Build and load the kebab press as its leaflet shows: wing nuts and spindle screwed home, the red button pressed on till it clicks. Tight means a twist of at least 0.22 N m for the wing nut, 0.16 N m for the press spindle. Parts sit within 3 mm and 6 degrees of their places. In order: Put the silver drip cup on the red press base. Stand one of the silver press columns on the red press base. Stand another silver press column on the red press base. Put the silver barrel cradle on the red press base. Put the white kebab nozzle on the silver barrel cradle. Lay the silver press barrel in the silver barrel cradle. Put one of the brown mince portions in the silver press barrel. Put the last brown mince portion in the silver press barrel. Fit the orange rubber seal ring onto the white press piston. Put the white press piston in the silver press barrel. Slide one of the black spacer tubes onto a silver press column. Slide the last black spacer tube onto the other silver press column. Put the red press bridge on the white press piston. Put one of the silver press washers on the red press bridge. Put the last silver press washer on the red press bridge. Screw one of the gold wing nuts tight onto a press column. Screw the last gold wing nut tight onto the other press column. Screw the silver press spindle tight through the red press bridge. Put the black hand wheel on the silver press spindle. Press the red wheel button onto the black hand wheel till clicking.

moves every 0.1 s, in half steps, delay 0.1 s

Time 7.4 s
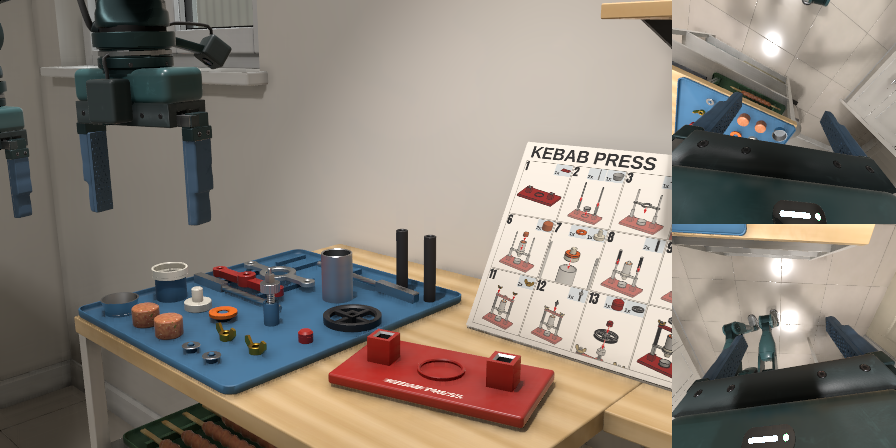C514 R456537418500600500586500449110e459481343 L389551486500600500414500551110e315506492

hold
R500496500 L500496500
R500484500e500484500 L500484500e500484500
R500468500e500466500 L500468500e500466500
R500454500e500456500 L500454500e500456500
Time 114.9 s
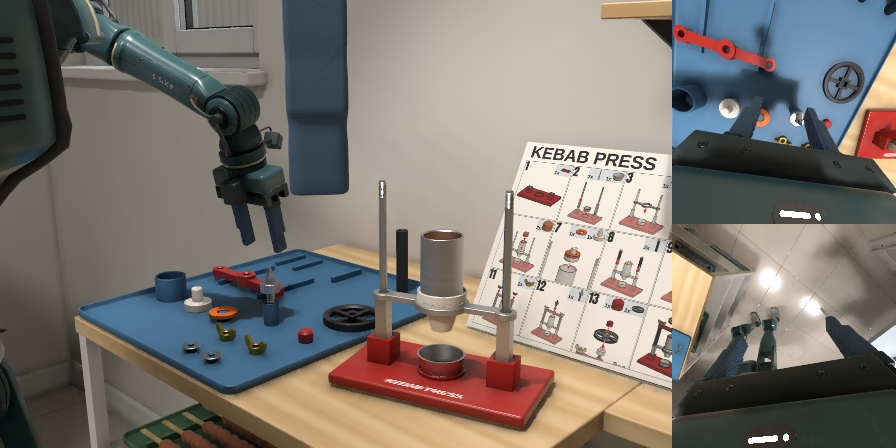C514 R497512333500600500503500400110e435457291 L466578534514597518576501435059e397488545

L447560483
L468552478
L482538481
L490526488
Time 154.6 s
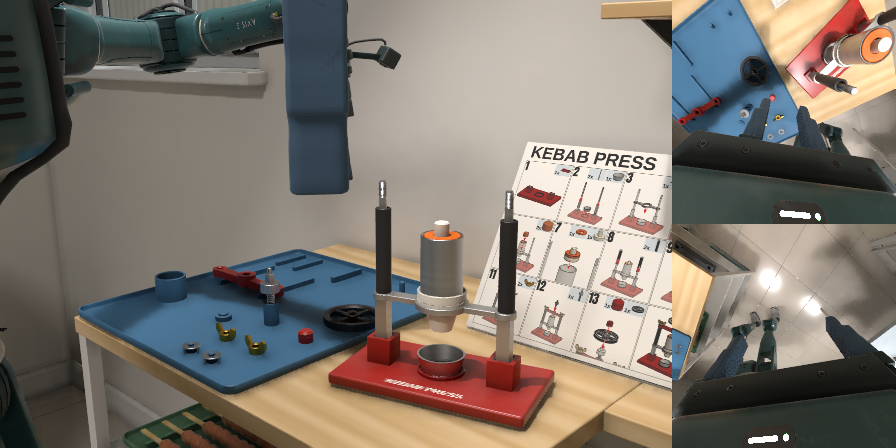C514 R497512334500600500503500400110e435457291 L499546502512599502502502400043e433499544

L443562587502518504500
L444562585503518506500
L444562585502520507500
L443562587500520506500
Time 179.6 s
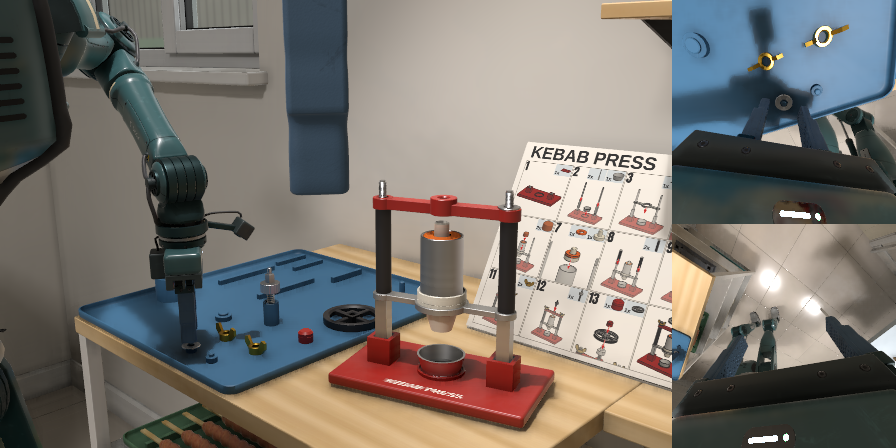C514 R497512334500600500503500400110e435457291 L445598497499600500517500401040e410500547

L499522501499500501500
L499524501
L500518500
L500510500
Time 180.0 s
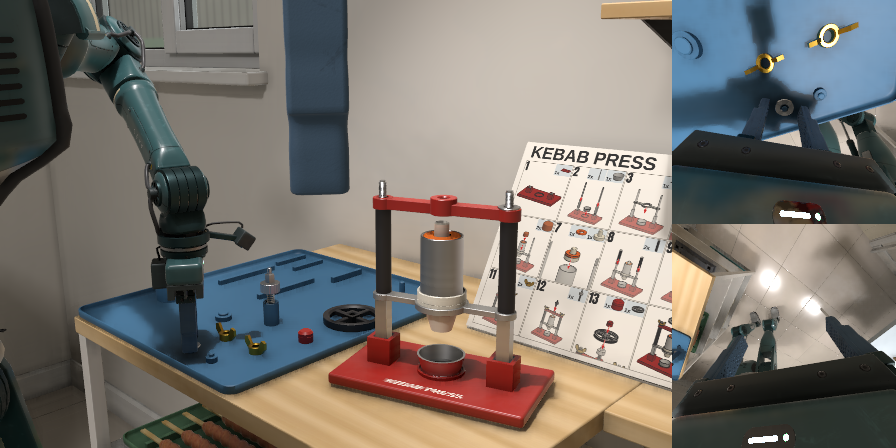C514 R497512334500600500503500400110e435457291 L445603498498600499517499401040e413502547

hold
L500500500
L500500500500500500475
hold
hold
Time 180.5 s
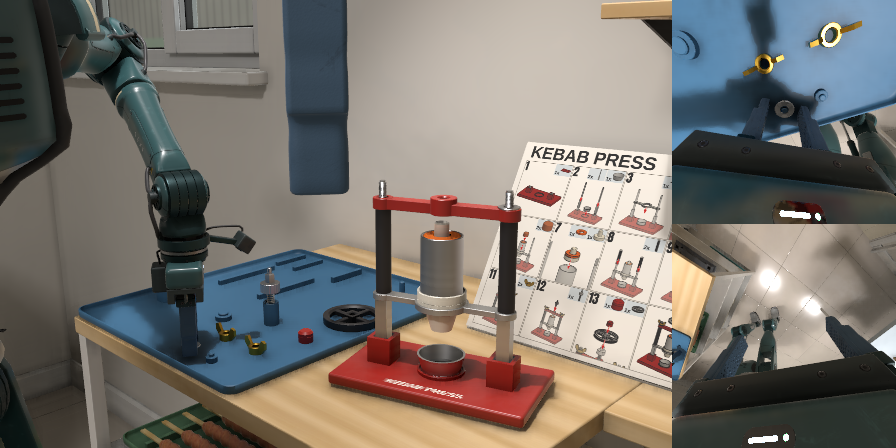C514 R497512334500600500503500400110e435457291 L445603498498600499517499401038e413502547

hold
hold
hold
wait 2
L500486500
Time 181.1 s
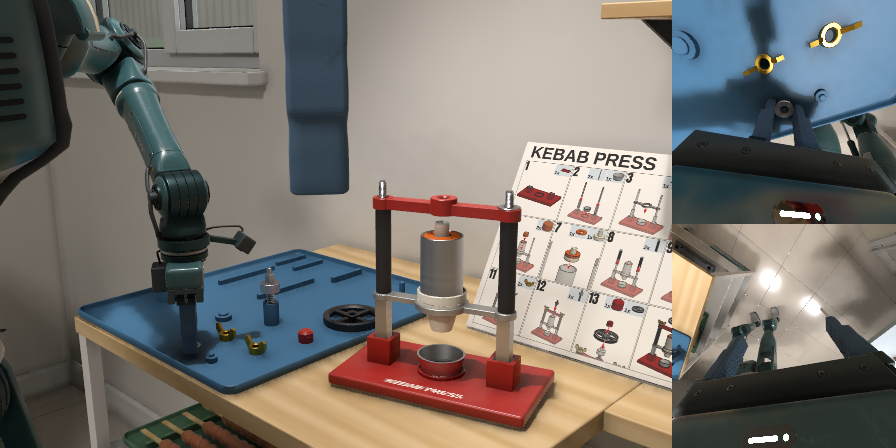C514 R497512334500600500503500400110e435457291 L445603498498600499517499401025e413502547

L501470501
L510458510
L526452516
L548446513
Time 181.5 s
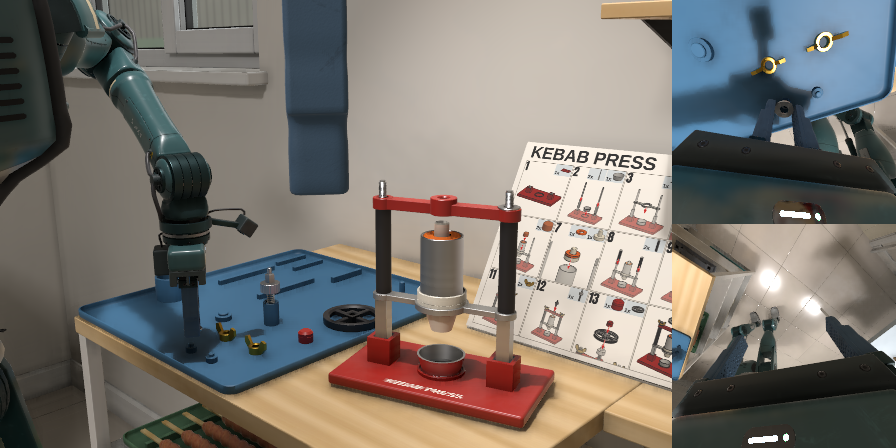C514 R497512333500600500503500400110e435457291 L447596499498600499517499401025e409499547

L568442507500502500500
L585434495501504501500
L591428482501506501500
L595424475500506500500e575508496
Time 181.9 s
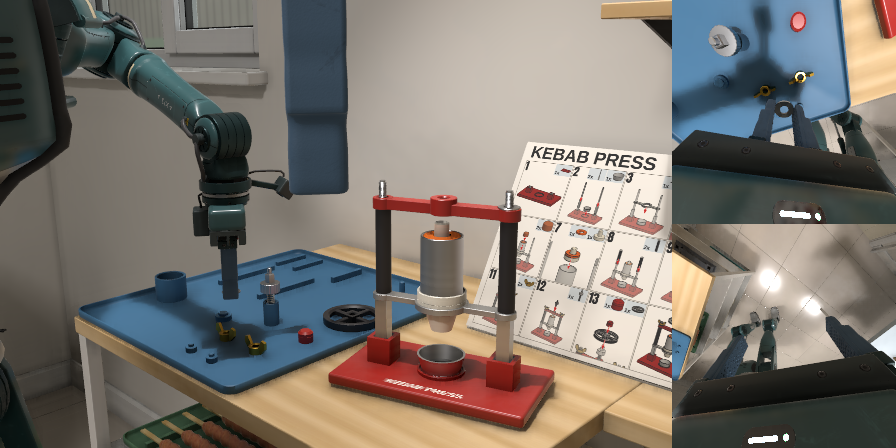C514 R497512334500600500503500400110e435457291 L463582499498600499515500401025e412499547

L593424472500504500500e580498493
L591422470501504499500
L588420468501506499500
L584418464500506500500
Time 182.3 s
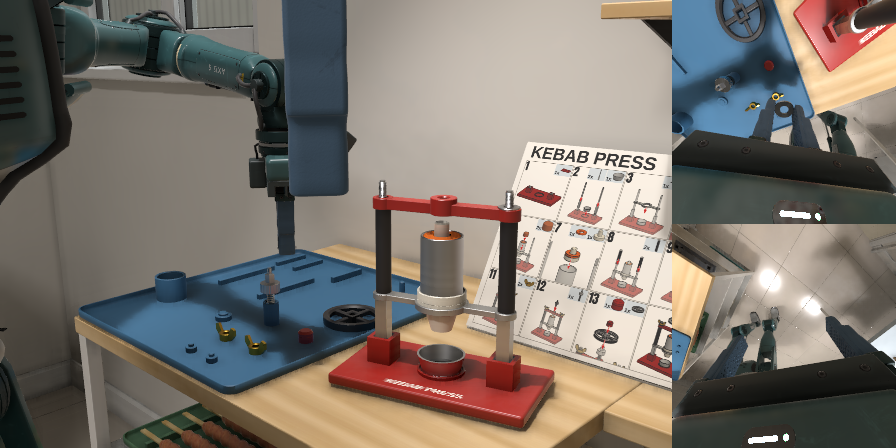C514 R497512334500600500503500400110e435457291 L486563492498600500510500401025e433499544

L582418462500506500500
L580422465499506499500
Re500500500 L575426467499504499500e570472464
L563436471500504500500
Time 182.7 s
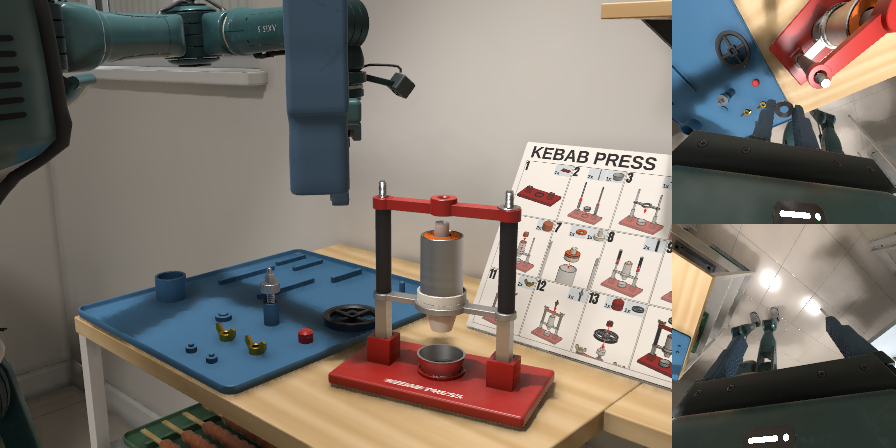C514 R497512333500600500503500400110e435457291 L501548485499600499506499400025e447496539

L549452477
L536472485500502500500
L524488489
L514500494
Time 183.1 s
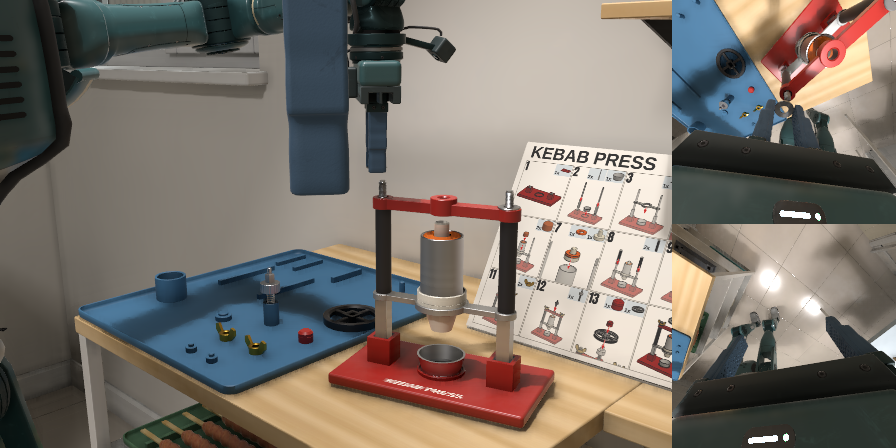C514 R497512333500600500503500400110e435457291 L511539481498600500505500400025e457492532

L506508497500502497500
L501510499
L501506501500500500500
hold
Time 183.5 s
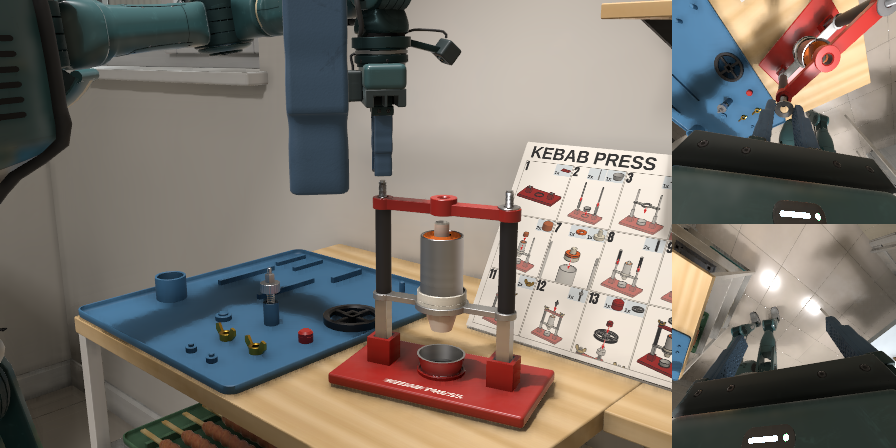C514 R497512334500600500503500400110e435457291 L513540480499600499504499400025e459492531

L500502500
hold
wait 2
L500502500
L499508501
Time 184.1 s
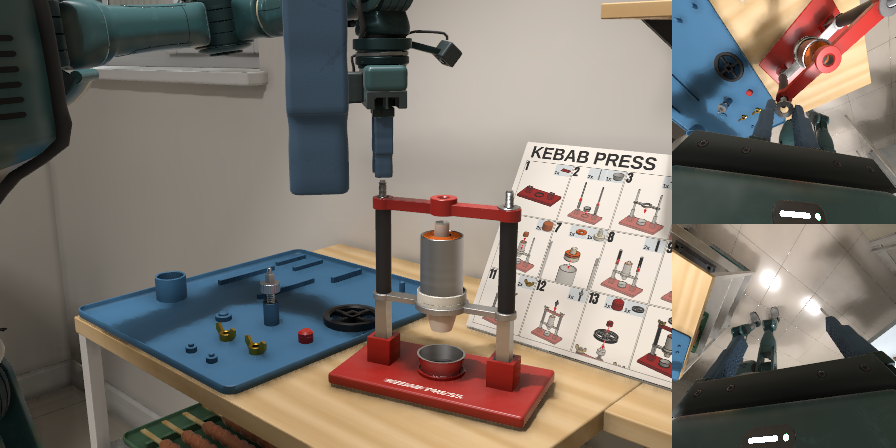C514 R497512334500600500503500400110e435457291 L513540480499600500504500400025e459492531

L497512500
L497512500
L500510500
L500512500
